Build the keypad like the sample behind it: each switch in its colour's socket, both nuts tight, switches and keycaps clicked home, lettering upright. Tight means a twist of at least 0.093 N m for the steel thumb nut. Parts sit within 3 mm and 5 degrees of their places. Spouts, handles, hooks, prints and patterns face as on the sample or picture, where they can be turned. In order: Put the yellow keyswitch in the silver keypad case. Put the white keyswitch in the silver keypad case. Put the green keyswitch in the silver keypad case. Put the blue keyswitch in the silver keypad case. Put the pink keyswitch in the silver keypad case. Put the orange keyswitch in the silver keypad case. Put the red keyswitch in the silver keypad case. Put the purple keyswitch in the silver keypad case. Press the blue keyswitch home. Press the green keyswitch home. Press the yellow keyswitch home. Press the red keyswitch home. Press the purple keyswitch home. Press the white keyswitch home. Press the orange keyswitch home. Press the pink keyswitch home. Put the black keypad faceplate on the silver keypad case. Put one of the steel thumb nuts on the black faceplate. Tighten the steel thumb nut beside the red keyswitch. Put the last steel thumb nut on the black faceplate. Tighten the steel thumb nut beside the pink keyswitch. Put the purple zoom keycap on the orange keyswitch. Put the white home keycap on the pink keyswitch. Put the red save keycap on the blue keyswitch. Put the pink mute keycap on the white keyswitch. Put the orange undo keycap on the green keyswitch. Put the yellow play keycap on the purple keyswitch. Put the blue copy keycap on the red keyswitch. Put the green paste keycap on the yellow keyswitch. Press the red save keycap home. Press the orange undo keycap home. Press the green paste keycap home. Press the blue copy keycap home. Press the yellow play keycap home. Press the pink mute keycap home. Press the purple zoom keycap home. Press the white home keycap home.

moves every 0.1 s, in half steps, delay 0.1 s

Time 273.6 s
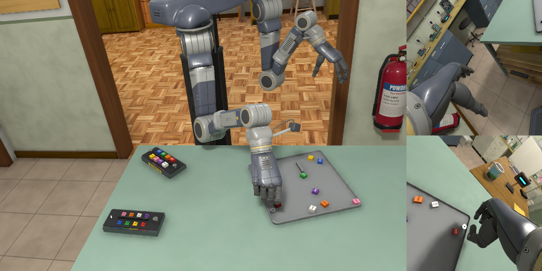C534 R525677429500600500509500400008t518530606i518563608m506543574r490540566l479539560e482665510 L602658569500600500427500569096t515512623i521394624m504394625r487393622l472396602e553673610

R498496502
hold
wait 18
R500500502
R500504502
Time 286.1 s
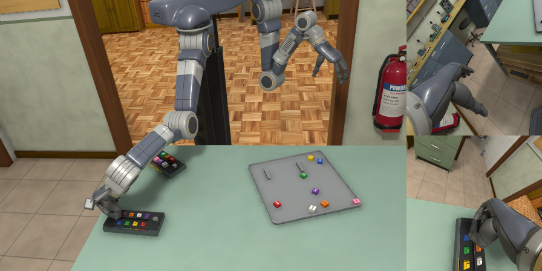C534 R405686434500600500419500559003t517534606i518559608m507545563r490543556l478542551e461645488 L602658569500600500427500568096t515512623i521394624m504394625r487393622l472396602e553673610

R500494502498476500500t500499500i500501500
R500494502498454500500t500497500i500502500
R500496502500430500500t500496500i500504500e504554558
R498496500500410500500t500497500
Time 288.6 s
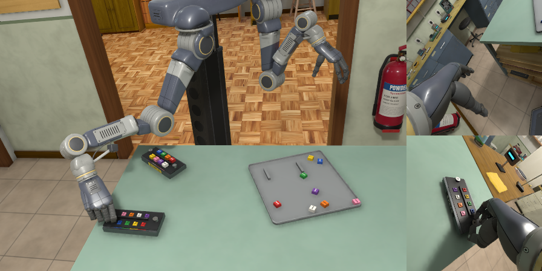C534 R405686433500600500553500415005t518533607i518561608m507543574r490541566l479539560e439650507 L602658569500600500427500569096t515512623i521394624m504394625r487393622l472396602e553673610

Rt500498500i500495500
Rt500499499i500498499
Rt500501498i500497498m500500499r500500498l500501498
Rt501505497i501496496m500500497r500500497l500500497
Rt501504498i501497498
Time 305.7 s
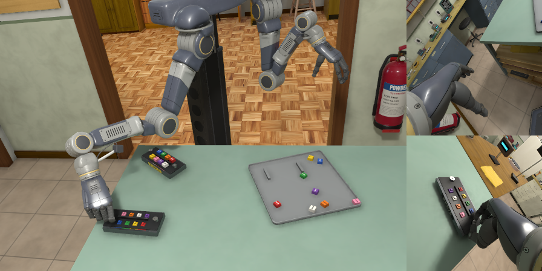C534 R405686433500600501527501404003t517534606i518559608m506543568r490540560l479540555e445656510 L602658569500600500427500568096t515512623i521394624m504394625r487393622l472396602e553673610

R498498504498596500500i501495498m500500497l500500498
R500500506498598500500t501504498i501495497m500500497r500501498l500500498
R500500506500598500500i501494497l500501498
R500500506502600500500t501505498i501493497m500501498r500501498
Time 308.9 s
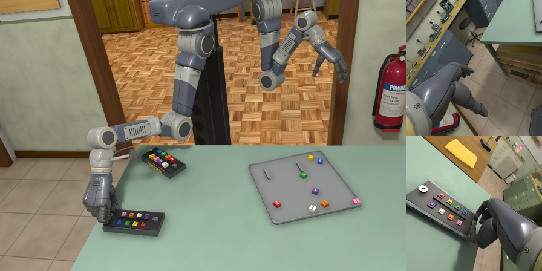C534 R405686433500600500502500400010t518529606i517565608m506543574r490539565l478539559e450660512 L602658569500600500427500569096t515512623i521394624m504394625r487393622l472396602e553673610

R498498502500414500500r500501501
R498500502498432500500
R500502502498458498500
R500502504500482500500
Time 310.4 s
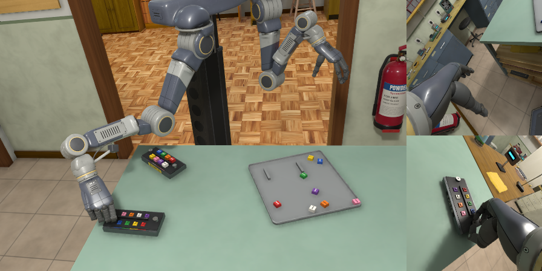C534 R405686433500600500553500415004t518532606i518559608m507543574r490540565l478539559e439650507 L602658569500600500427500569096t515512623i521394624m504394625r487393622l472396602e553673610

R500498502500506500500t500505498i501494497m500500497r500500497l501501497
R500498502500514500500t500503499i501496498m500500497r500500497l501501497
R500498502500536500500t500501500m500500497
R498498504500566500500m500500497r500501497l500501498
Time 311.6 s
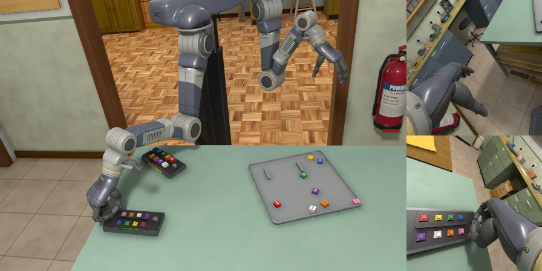C534 R405686434500600500414500449004t518534606i518559608m507545564r490542557l478542551e462664512 L602658569500600500427500569096t515512623i521394624m504394625r487393622l472396602e553673610

R502500506502600500500
R502500504502600500500
R502500504500598500500
R502498504500594500500
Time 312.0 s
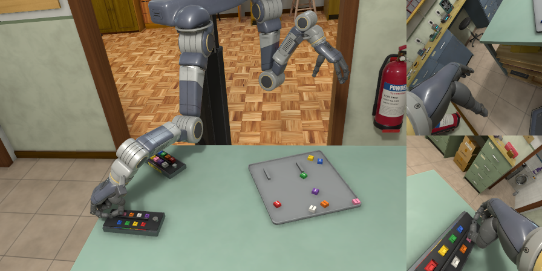C534 R405686434500600500403500523004t519534606i518559608m507545563r490543556l478542551e463655497 L602658569500600500427500569096t515512623i521394624m504394625r487393622l472396602e553673610

R502498504500576500500
R502498504500546500500
R502498504500522500500
hold
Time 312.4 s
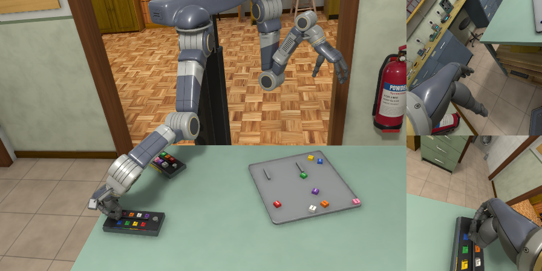C534 R405686434499600501418499558004t519534606i518559608m507545563r490543556l478542551e462645488 L602658569500600500427500569096t515512623i521394624m504394625r487393622l472396602e553673610

hold
R500496504t499503499i501494497
R500494504498494498500t499501499i500498499
R500494504498476498500t500499500i500501500
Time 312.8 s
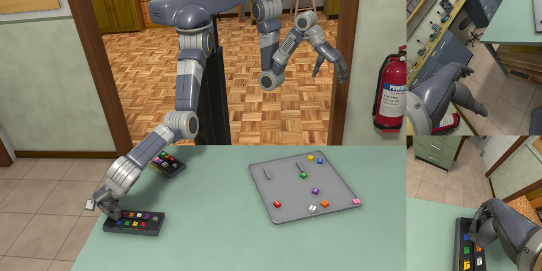C534 R405686434500600501419499559004t519533606i518559608m507545563r490543556l478542551e462646488 L602658569500600500427500568096t515512623i521394624m504394625r487393622l472396602e553673610

R500494502498454500500t500497500i500503500
R500494500498430500500t500496500i499504500e504556556
R498498500500410500500i499505500m500499503r500499502l500499501
R498500500500402500500m500499506r500498504l500498504
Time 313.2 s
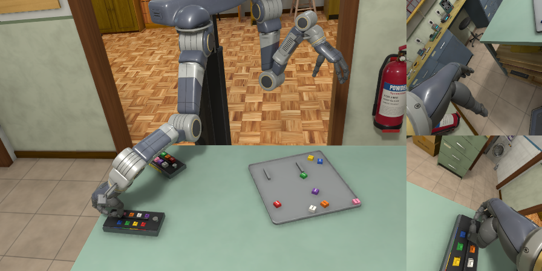C534 R405685434500600500402500521008t519530606i518562608m507545563r490543556l478542551e463657500 L602658569500600500427500568096t515512623i521394624m504394625r487393622l472396602e553673610

R500498500498400500500t499500501m500498507r500499503l500499503
R500496502498400500500m500499507r500499507l501499506
R500498502500402500500m500500505r500499505
R498498500500402500500r500499505
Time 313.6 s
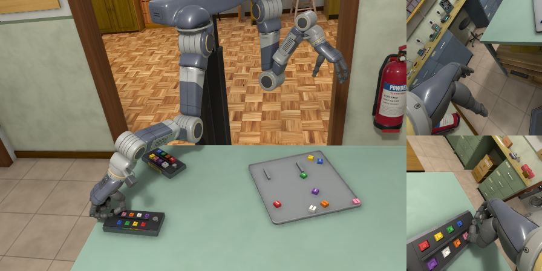C534 R405685434500600500415500448009t518530607i517565608m507543571r490541562l479540557e462664512 L602658569500600500427500569096t515512623i521394624m504394625r487393622l472396602e553673610

R498498500498400500500m500500502l500500502e465498520
R498500502498400500500
R498500502500400500500
R498498500500400498500
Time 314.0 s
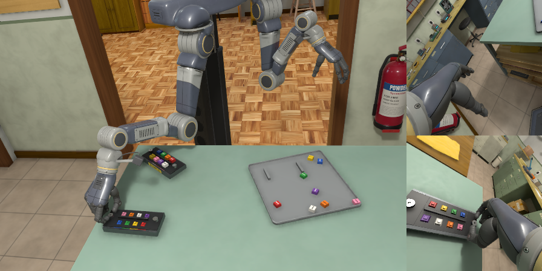C534 R405686433499600500474500403009t518530607i517565608m507543574r490540566l479540559e453662514 L602658569500600500427500569096t515512623i521394624m504394625r487393622l472396602e553672610

R498498500500402498500
R498498502500414498500
R500500504500432500500
R500502504498458500500
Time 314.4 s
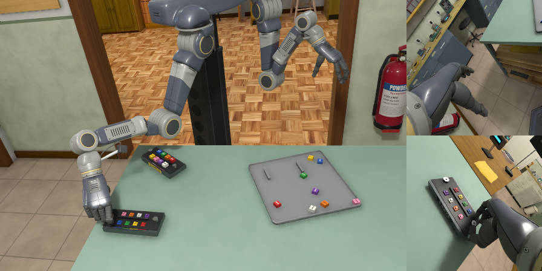C534 R405686433500600500541500409009t518530607i517565608m507543574r490540566l479540559e441652507 L602658569500600500427500569096t515512623i521394624m504394625r487393622l472396602e553672610

R500502504498484500500
R500500502500496500500
hold
hold
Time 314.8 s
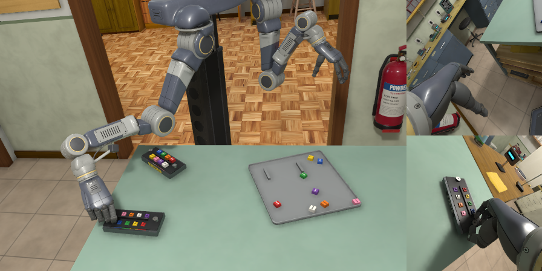C534 R405686433500600500553500415009t518530607i517565608m507543574r490540566l479540559e439650507 L602658569500600500427500568096t515512623i521394624m504394625r487393622l472396602e553672610

hold
Rt500505500i501495500
hold
Ri501495500
Rt500497500i500495500
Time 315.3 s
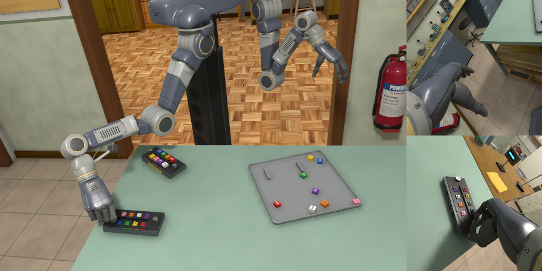C534 R405686433500600500553500415004t518533607i518561608m507543574r490540566l479540559e439650507 L602658569500600500427500569096t515512623i521394624m504394625r487393622l472396602e553672610

Rt500497499i500499499
Rt500500498i500498498m500500499l500500499
Rt500504498i501496497m500500497r500500497l500500498
Rt501506498i501495497l501500497
Rm500500497r500500497
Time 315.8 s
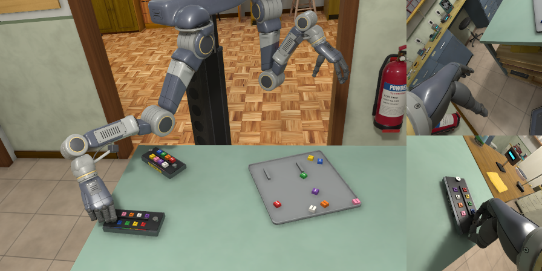C534 R405686433500600500553500415003t518533606i518559607m507543572r490540564l479540558e440650507 L602658569500600500427500569096t515512623i521394624m504394625r487393622l472396602e553672610

Rt501505498i501494498m500500497r500500497l501501498
R500498504500506500500t500503499i501496499m500500497r500500497l500500498
R500498504500514500500t500501499i500497499m500500497l500500498
R500500504500536500500m500500497r500501498l500500498
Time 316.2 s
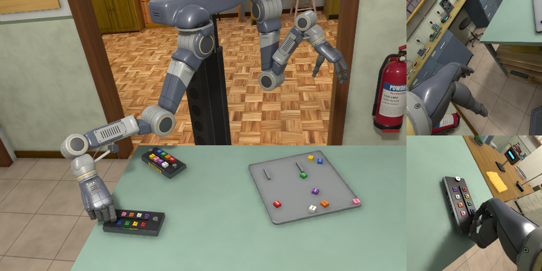C534 R405686433500600500550500413003t517533606i519559608m507543569r490540561l479540555e441651507 L602658569500600500427500569096t515512623i521394624m504394625r487393622l472396602e553672610

R498500504500564500500t500502499i500496499m500501498
R500500504500584500500l500501499
R500500504500596500500t501502499i501496498r499501499
R500500504500600500500i501495498m500500499l500501499
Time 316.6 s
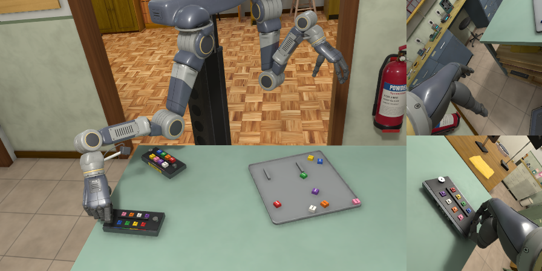C534 R405686433500600501501501400003t517534606i518559608m507544566r490541559l479541554e452661513 L602658569500600500427500568096t515512623i521394624m504394625r487393622l472396602e553672610

R500500506500600500500t501503498i501494497m500501498r500501498l500501498
R500500506500600500500t501504498r500501498
R500500506500600502500i501493496m500501498r500501498e527506490
R502500506500600502500l500500499
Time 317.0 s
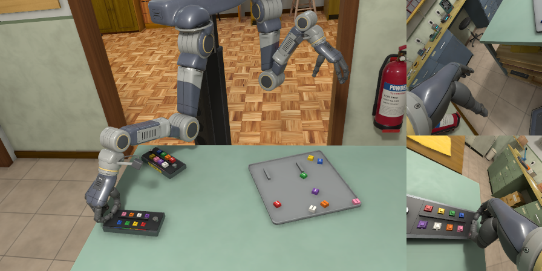C534 R405686434501600500431501427003t518534606i518559608m507545564r490542557l478542552e461664513 L602658569500600500427500569096t515512623i521394624m504394625r487393622l472396602e553673610

R502500506500600500500t500504498i501493497
R502500504500600500500m500500499r500501499
R502500504502600500500
R502500504502596500500
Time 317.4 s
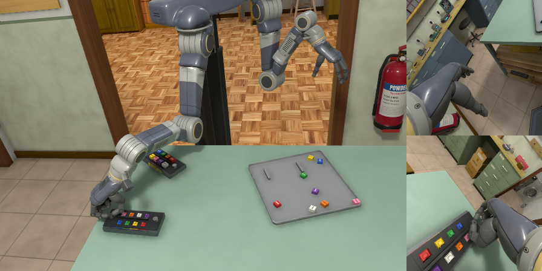C534 R405686434500600500400500495003t518534606i518559608m507545563r490543556l478542551e463658501 L602658569500600500427500569096t515512623i521394624m504394625r487393622l472396602e553673610

R502500504500592500500
R502500504500576500500
R502500504500548500500
R502498504500522500500
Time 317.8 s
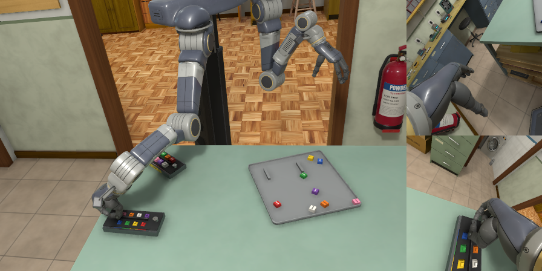C534 R405686434500600500418499557003t518534606i518559608m507545563r490543556l478542551e462646489 L602658569500600500427500569096t515512623i521394624m504394625r487393622l472396602e553673610

hold
hold
Rt499503498i501495497
R500496504498496500500t500501499i501498499
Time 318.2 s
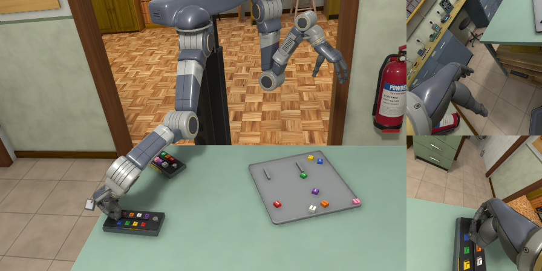C534 R405686434500600501420499559003t519534606i518559608m507545563r490543556l478542551e462645488 L602658569500600500427500569096t515512623i521394624m504394625r487393622l472396602e553673610

R500494504498476500500t500499500i500501500
R500492502498452498500t500498500i500503500
R500494500500428498500t500496501i499504500
R498498500500410500500t500497500i499505500m500500501r500499501l500500501e501558570
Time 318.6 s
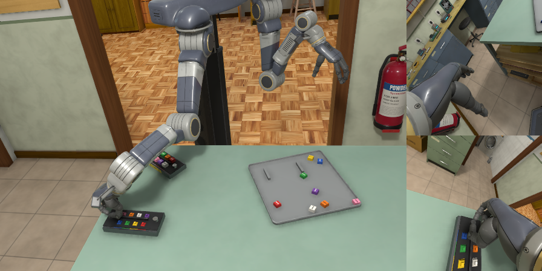C534 R405685434500600500407500537006t519532606i518560608m507545563r490543556l478542551e463653495 L602658569500600500427500568096t515512623i521394624m504394625r487393622l472396602e553673610

R498500500498404500500t499498500m500499505r500498503l500499504
R500498500498402500500m500498507r500499503l500499503
R500498500498400500500m500498508r500498506l501498505
R500498502500400500500m499500506r500500504l501500503
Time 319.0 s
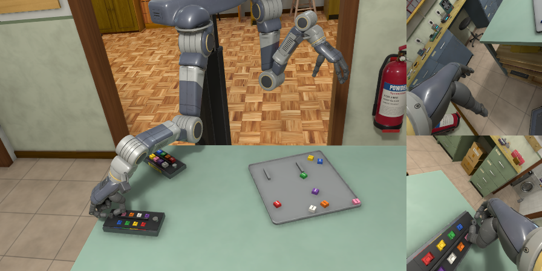C534 R405686434501600500410501456009t518530606i517564608m507543569r490541560l478540555e463663510 L602658569500600500427500569096t515512623i521394624m504394625r487393622l472396602e553672610

R498498502500400500500m499500504r500499503l500500503
R498498500498400500500m500500503r500500502l500500502
R498498500498402500500m500500502r500500502
R498498502500402500500r500500502e446478496
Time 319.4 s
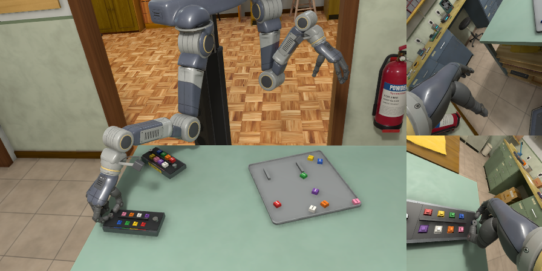C534 R405686433500600500465500406009t518530606i517565608m506543574r490541564l478540558e457663514 L602658569500600500427500569096t515512623i521394624m504394625r487393622l472396602e553672610

R498498502500400498500r500500502l501500501
R498498502500402498500
R498498500498414498500
R500500502498430498500l500499501
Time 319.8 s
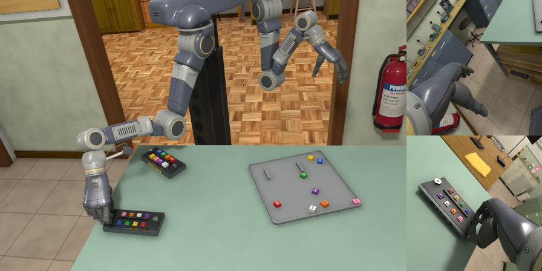C534 R405686433500600500528501404010t518530606i517565608m506543574r490541565l479540559e443654509 L602658569500600500427500569096t515512623i521394624m504394625r487393622l472396602e553672610

R500502504500458500500
R500502504500484500500
R500500502500496500500
hold
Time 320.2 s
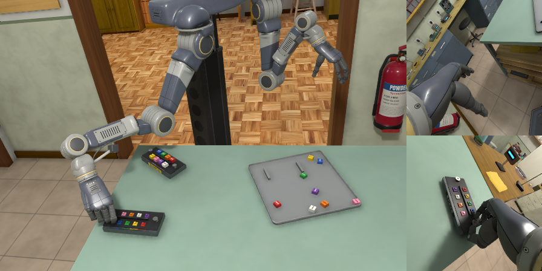C534 R405686433500600500553500415010t518530606i517565608m506543574r490541566l478539560e439650507 L602658569500600500427500569096t515512623i521394624m504394625r487393622l472396602e553672610

hold
Rt500504500i501495500
Rt500505500
Ri501495500
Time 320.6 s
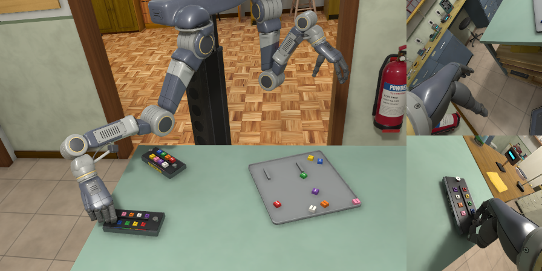C534 R405686433500600500553500415005t518532606i518561608m506543574r490541566l478539560e439650507 L602658569500600500427500569096t515512623i521394624m504394625r487393622l472396602e553672610

Rt500498500i501495500
Ri500495500
Rt500499499i500498498
Rt500503498i500497497m500500498r500500498l500501498
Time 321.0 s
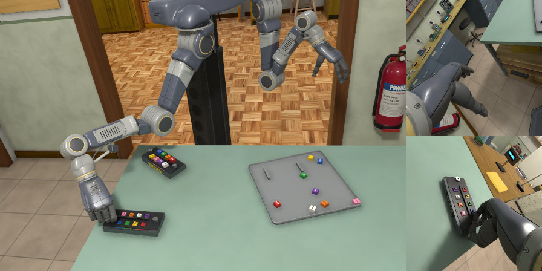C534 R405686433500600500553500415005t518531606i518558608m506543574r490541565l478539560e439650506 L602658569500600500427500569096t515512623i521394624m504394625r487393622l472396602e553672610

Rt500505498m500500497r500500497l501500497
Ri501496498m500500497l501501497
R500498504498510500500t500501500i501497499m500500497r500500497l501501497
R500498502498524500500m500500497r500500497l500500498
R500500502500550500500m500500497l500500498
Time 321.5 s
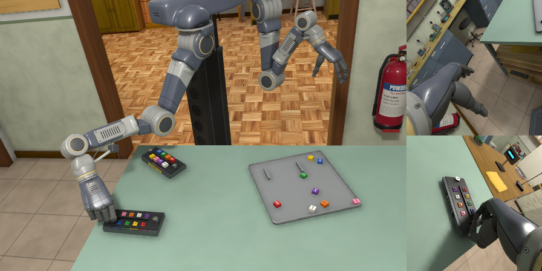C534 R405686433500600500545500411003t518533606i519559608m506543570r490541561l479540556e441652508 L602658569500600500427500569096t515512623i521394624m504394625r487393622l472396602e553672610

R498500504500576500500m500500497r500501498l500501498
R498500504500592500500t500502499i500496498
R498500504500598500500i500495498m500501498r499501498
R500500506500598500500t500503499m500501498l500500498
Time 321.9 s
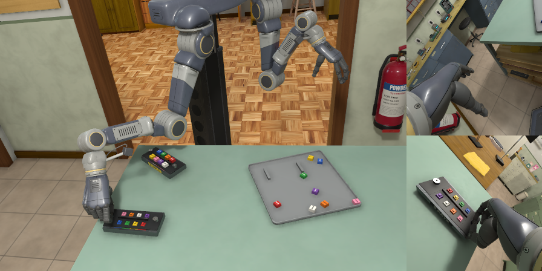C534 R405686433500600500491500400003t518533606i518559608m506544567r490541559l479541554e454662514 L602658569500600500427500568096t515512623i521394624m504394625r487393622l472396602e553672610

R500500506500600500500t500503498i501494497m500500497r500501498l500500498
R500500506500600500500t500504498i501493496m500500497r500501498l500501498
R500500506500600500500m500501498r500501498e523498480
R500500506502600500500
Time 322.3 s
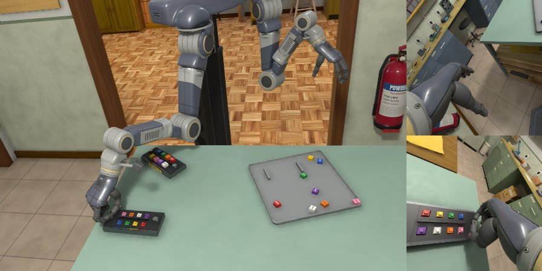C534 R405686433500600499425500434003t518534606i518559608m506544564r490542557l478542552e462664512 L602658569500600500427500569096t515512623i521394624m504394625r487393622l472396602e553673610

R502500506502600500500m500501499
R502500504500600500500
R502500504500598500500
R502500504500594500500
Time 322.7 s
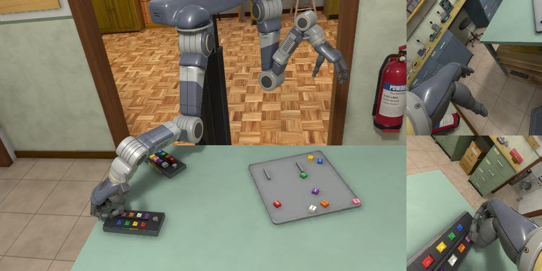C534 R405686434500600500400500505004t518534606i518559608m506545563r490543556l478542551e464657499 L602658569500600500427500569096t515512623i521394624m504394625r487393622l472396602e553673610

R502500504500586500500
R502498504500562500500
R502498504500534500500
R500498504500514500500
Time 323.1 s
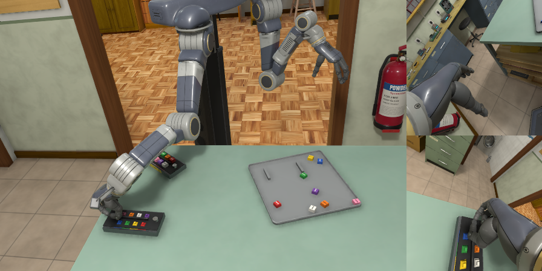C534 R405686434499600500417499556004t519533606i518559608m506545563r490543556l478542551e462646488 L602658569500600500427500569096t515512623i521394624m504394625r487393622l472396602e553673610

hold
hold
hold
R500498504t500502499i501496498
R500496504498494498500t499500500i500499500
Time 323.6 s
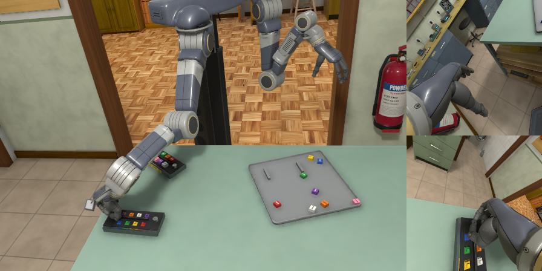C534 R405686434499600501420499560004t519533606i518559608m506545563r490543556l478542551e462645488 L602658569500600500427500568096t515512623i521394624m504394625r487393622l472396602e553673610

R500494504498476498500t500498500i500502500
R500494502498454500500t500497500i500503500
R500496500500428500500t500496501i499505500e504556558
R498498500500410500500t499498500i499504500m500499504r500499502l501498502
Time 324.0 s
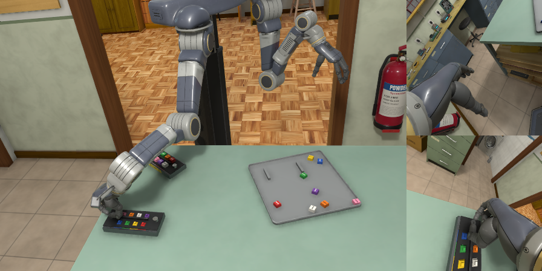C534 R405686434500600500407500538007t519531606i518561608m506545563r490543556l478542551e463653496 L602658569500600500427500568096t515512623i521394624m504394625r487393622l472396602e553673610

R498498500498402500500t499499500m500498507r500498506l500499503
R500498500498400500500m500498507l501498505
R500498502500400500500m500499507r500499503l500500504
R498498502500400500500m500500505r500500502l500499502
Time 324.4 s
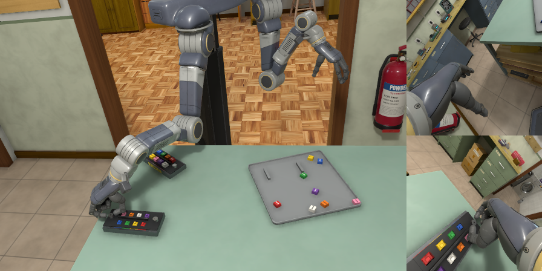C534 R405686434500600500407500464009t518530606i517564608m506543569r490541562l479540555e463663510 L602658569500600500427500569096t515512623i521394624m504394625r487393622l472396602e553673610

R498498500500400500500r500500502l500500502
R498498500498400500500
R498498502498400498500r500500502l500500502
R498498502500402498500m500500501r500500502e443478494
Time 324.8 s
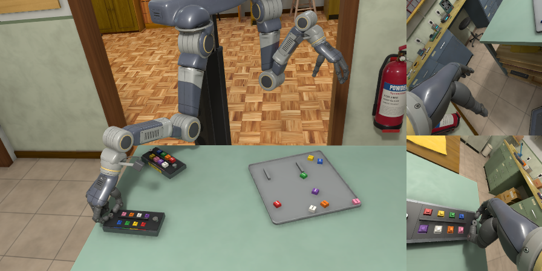C534 R405686433500600500457500410009t518530606i517565608m506543573r490541564l478540558e457663514 L602658569500600500427500569096t515512623i521394624m504394625r487393622l472396602e553673610

R498500500498414500500r500500502
R498504502498430500500
R500504502500458498500l501499501
R500504502500482498500
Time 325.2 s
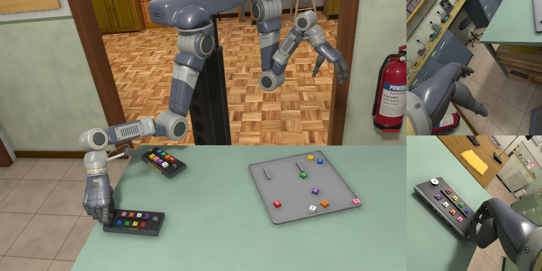C534 R405686433500600500515500401009t518530606i517565608m506543574r490540566l478540559e447658511 L602658569500600500427500569096t515512623i521394624m504394625r487393622l472396602e553673610

hold
hold
hold
Rt500505500i501494499
hold
